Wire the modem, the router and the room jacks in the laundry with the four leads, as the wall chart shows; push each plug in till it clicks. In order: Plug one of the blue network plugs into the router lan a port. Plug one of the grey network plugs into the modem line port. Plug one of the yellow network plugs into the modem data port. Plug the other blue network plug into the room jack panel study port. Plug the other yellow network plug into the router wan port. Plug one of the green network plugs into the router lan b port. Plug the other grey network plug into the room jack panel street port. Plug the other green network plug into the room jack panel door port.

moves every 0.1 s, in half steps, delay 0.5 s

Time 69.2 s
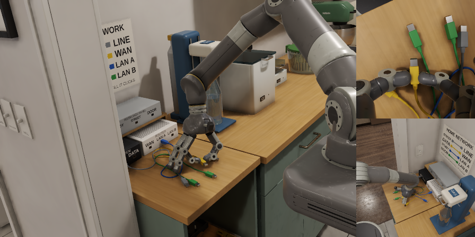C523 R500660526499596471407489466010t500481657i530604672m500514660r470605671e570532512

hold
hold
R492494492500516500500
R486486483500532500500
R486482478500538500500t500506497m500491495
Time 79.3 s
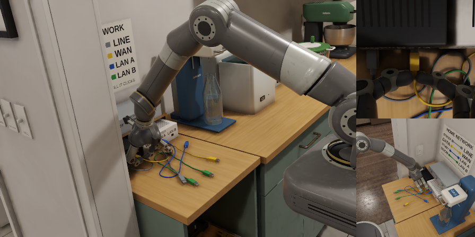C523 R446663540481595526570494571001t500485658i530608670m500509660r470608670e515535471

Ri500497501r500495502
hold
R486492516i500497501r500495502
R484492517i500497501r500494503
hold
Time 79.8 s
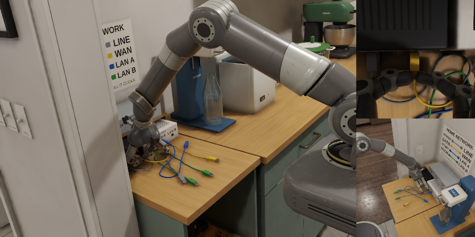C523 R445663541481595526570494571001t500485658i530600674m500509660r470603672e515535472

hold
R491494509m500492495
R497494503t500502498i500507497m500497497r500503498
R500494500t500496500i500520489m500506499r500516490
R503494499t500492500i500522486m500512500r500521486
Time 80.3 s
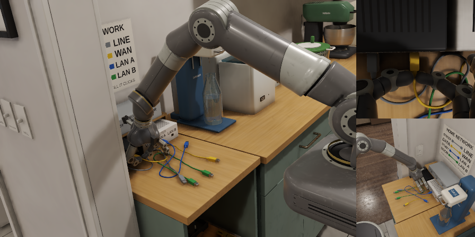C523 R445663541481595526570494571002t500485658i530596676m500509660r470600674e515536472

R505496498t500491500i500523484m500512500r500516489
R506498496t500497500m500504500r500512491
R505480493500506500500t500494500m500506500
R510460493500512500500r500505496
R518450493500522500500r500503497
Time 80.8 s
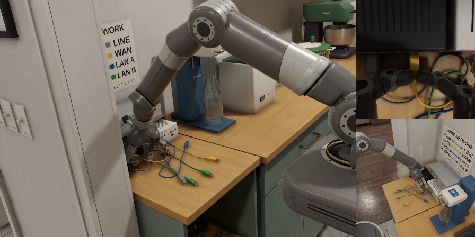C523 R445662541480594527570494571005t500483658i530607670m500512659r470607670e516534471

R526454501501530498500r500502498
R528472510501534498500
R530490520501534498500
R533502525501534498500
R533504525501536498500
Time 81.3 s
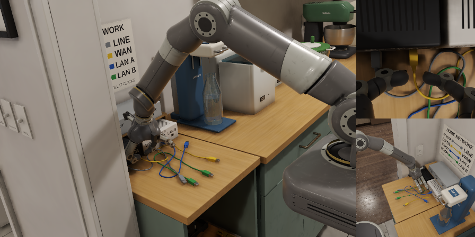C523 R447656540482594528575495566025t500475658i530624657m500523660r470623658e517529466

R533506523501536498500
R533506523501536498500
R533504525501536498500
R533506525501534498500
R533506525501534498500
